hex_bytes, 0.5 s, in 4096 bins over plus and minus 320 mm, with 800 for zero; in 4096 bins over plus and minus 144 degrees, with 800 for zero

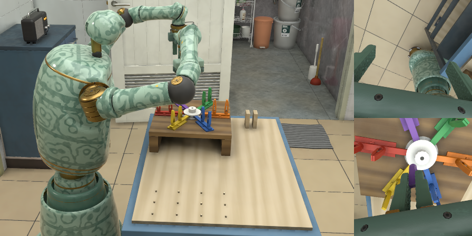R 47 644 1552, 0 100 -1, 95 0 30, 9. L 6 647 1973, -1 100 0, 21 0 -98, 110. Base. Camera 864, 0 44 90, 100 -1 0

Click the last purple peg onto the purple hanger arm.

9E182D8DC8027FF7A9FF9800800800800800800000800800800
